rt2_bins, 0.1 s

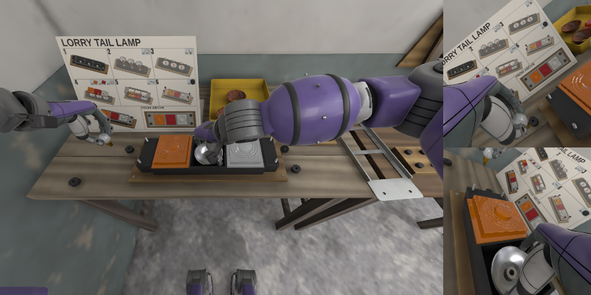R 430 42 28, 0 0 -100, 72 69 0, 62, tips 15 -7 124, 15 95 127, 6 45 63, -10 43 56. L 417 311 118, 0 0 -100, -100 4 0, 15, tips 16 -33 124, 25 -62 125, 6 -63 125, -10 -43 56. Base. Head 0 54. Camera 155 0 435, 58 0 -81, 0 -100 0

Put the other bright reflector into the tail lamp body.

0 128 128 129 128 128 128 96 128 128 128 128 128 128 128 128 128 128 128 128 128 128 128 128 128 128 254 128 128 128 128 128 128 128 128 128 128 128 128 128 128 128 128 128
